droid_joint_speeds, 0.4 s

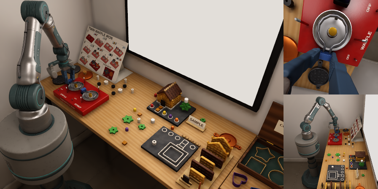R joints -44 39 114 1 28 -52, 385 346 72, -1 0 -100, -99 -11 1, 31. Torso joints 271. Base. Camera -216 -1058 1139, 52 57 -63, 74 -67 0

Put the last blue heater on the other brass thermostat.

[0.00, 0.00, 0.00, 0.00, 0.00, 0.01, 0.49, 0.000, 0.000, 0.000, 0.000]
